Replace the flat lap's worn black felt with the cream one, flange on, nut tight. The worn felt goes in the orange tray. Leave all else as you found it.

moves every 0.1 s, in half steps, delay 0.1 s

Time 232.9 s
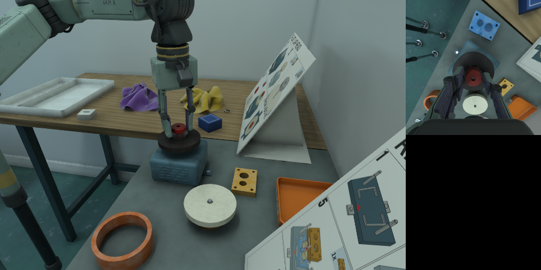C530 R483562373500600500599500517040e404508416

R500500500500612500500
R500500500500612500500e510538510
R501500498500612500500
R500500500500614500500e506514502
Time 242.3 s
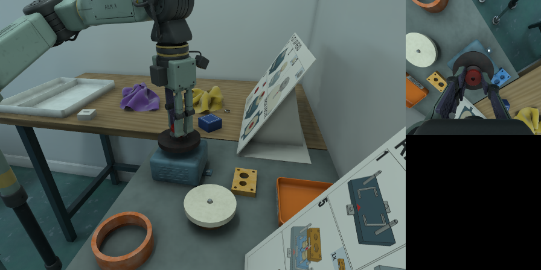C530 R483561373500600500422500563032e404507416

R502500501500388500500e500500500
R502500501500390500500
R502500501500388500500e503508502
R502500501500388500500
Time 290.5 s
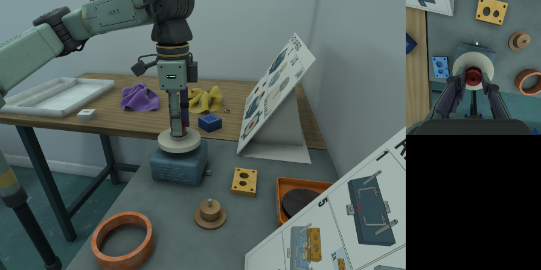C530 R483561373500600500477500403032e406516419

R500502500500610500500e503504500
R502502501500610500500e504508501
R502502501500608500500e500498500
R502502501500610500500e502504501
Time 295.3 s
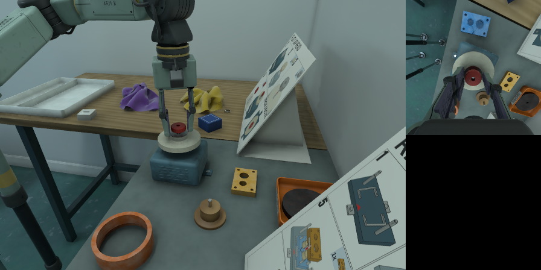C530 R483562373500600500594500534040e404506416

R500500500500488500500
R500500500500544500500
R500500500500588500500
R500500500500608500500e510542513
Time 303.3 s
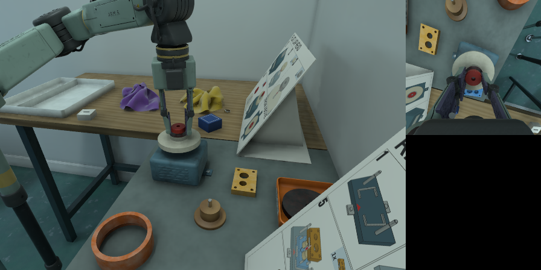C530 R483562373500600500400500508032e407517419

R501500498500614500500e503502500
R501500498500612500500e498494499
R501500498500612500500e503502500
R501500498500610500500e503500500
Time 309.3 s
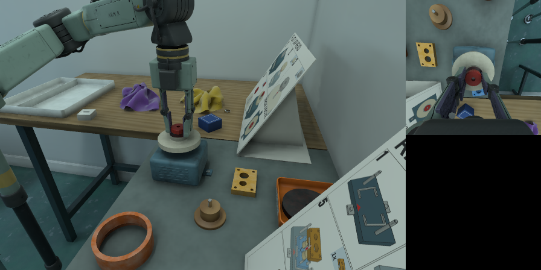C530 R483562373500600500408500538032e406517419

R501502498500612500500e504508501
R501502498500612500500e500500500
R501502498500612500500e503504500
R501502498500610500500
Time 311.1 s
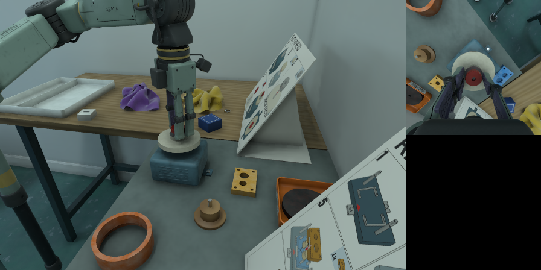C530 R483562373500600500428500569040e405510417

R500500500500390500500
R500498500500388500500e496494499
R500500500500386500500e500508503
R500502500500388500500e499510504
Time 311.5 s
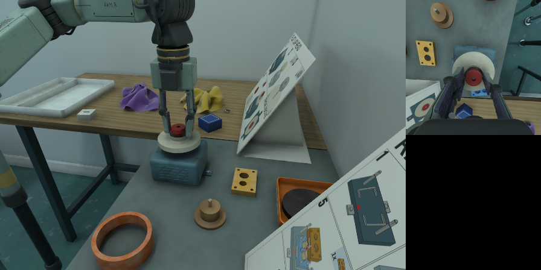C530 R483562373500600500400500494040e404507416

R500500500500390500500e499500502
R500498500500386500500
R500500500500388500500e498496499
R500500500500388500500e499504502
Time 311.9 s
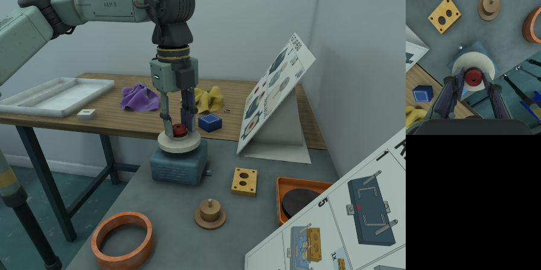C530 R483562373500600500437500423040e404506416

R500500500500388500500e500508503
R500500500500386500500e500500500
R500500500500386500500e500506503
R500500500500386500500e500500500
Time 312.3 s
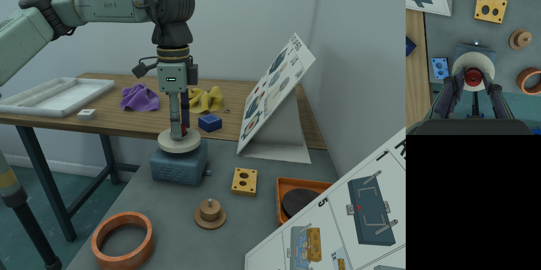C530 R483562373500600500515500401040e404507416

R500500500500388500500e502506501
R500500500500390500500
R500500500500388500500e500500500
R500500500500388500500
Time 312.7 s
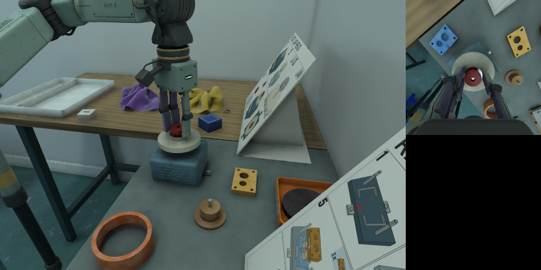C530 R483562373500600500583500444040e404506416

R500500500500388500500e500506503
R500500500500388500500
R500502500500386500500e500500500
R500500500500396500483e500500500
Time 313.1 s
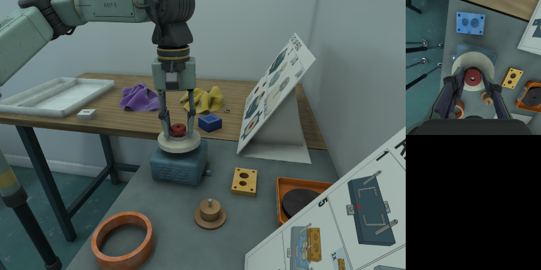C530 R483562373500600500597500524040e404506416

R500500500500436500500
R500500500500488500500
R500500500500544500500
R500500500500588500500
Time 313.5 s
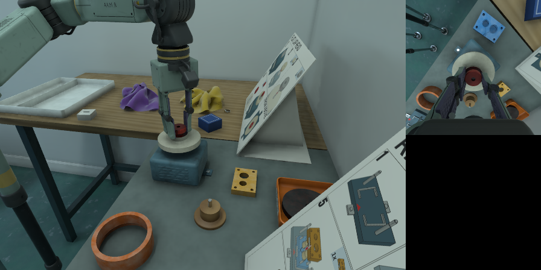C530 R483562373500600500593500537032e404508416

R500500500500608500500e507542513
R502500501500608500500
R502500501500608500500e511538508
R502500501500610500500e505526506
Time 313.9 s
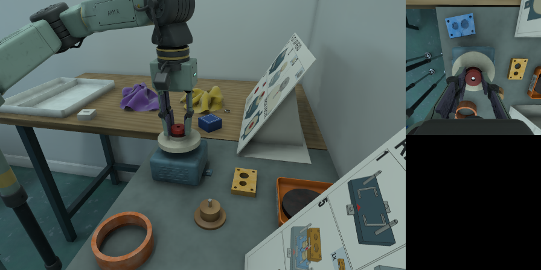C530 R483563373500600500592500460032e407516419

R502500501500612500500e503502500
R502500501500608500500e500500500
R502500501500608500500e498494499
R502500501500610500500e500500500
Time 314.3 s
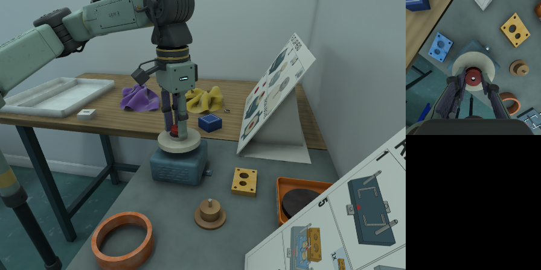C530 R483563373500600500534500406032e407517419

R503500500500612500500e502504501
R503500500500610500500e497496500
R503500500500610500500e499502502
R503500500500608500500e498492499
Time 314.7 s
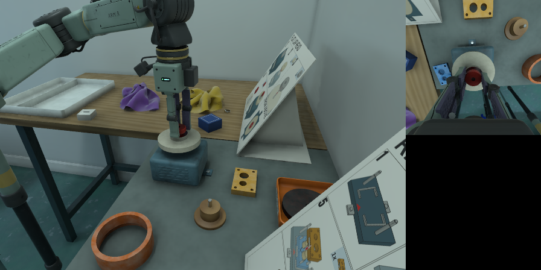C530 R483563373500600500455500411032e407517419

R503500500500610500500e500498500
R503500500500608500500e504508501
R503500500500610500500e501498498
R501500498500612500500e503502500
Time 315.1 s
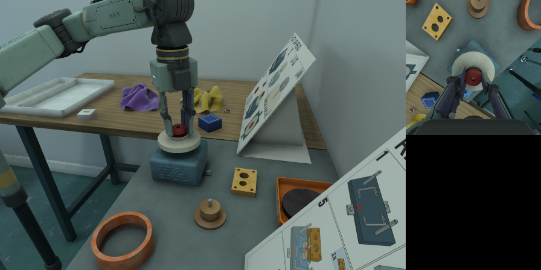C530 R483563373500600500404500472032e406517419

R501500498500610500500e504498498
R501500498500610500500e501496498
R501500498500604500500e504508501
R501500498500604500500e501494498
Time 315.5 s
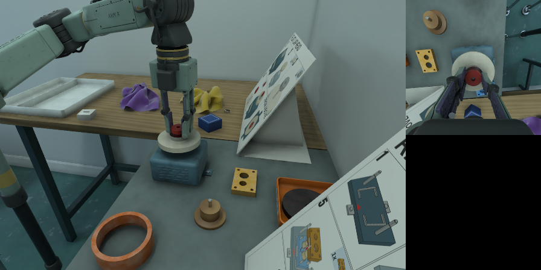C530 R483563373500600500413500549032e407518419

R501500498500596500500e501494498
R501500498500588500500e504508501
R501500498500584500500e503502500
R501500498500578500500e497486498
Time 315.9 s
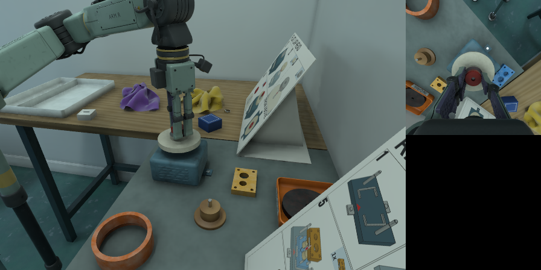C530 R483563373500600500461500592032e407518419

R501500498500574500500
R500500500500566500500e507512500
R500500500500560500500
R500500500500556500500
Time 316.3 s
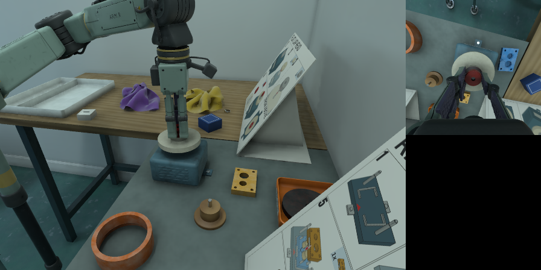C530 R483563373500600500508500600033e407519419

R498500499500550500500e503514502
R501500498500540500500
R501500498500524500500
R500500500500510500500
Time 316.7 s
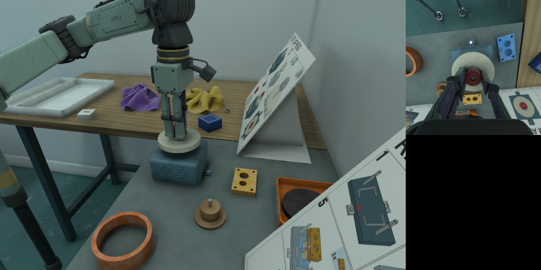C530 R483563373500600500535500594032e408522419

hold
hold
R498500499500502500510
hold
hold
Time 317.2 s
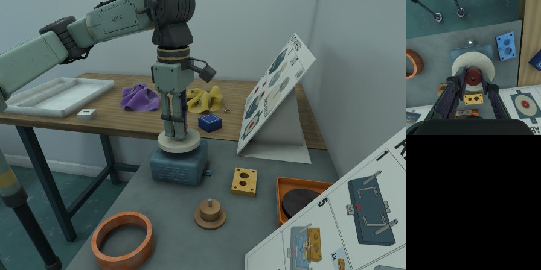C530 R483563373500600500536500593033e408522419

hold
hold
hold
R502490501500500500518
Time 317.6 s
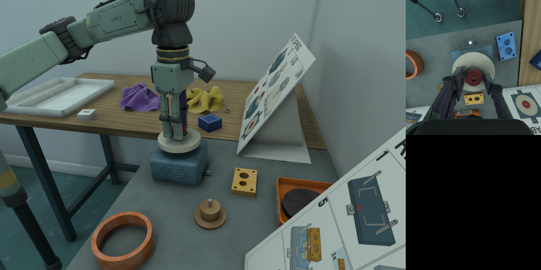C530 R483563373500600500536500593042e408522419

R500470500
R500446500500500500540e502470494
R500428500500500500540e506458489
R500426500500500500540e506460489
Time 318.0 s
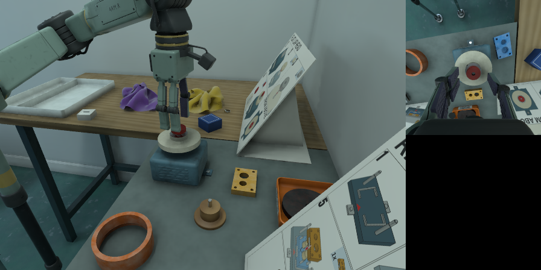C530 R483552373500600500536500593069e409516418

R500444500e504470491
R500466500
R500486500
hold
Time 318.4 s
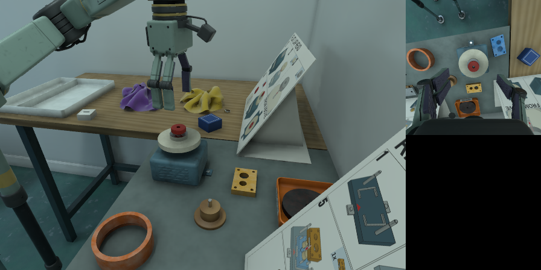C530 R483544373500600500536500593100e409512417

hold
hold
hold
hold
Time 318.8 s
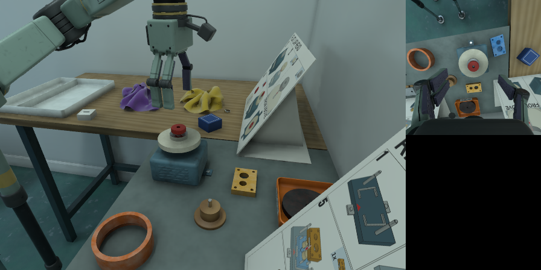C530 R483544373500600500536500593100e410512417

hold
hold
hold
hold
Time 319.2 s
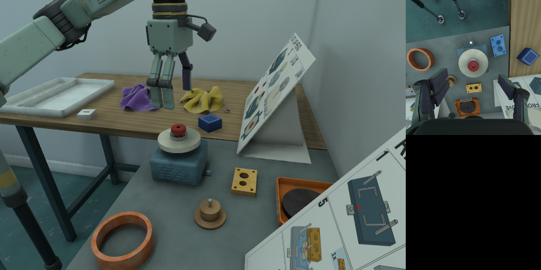C530 R483544373500600500536500593100e410512417

done
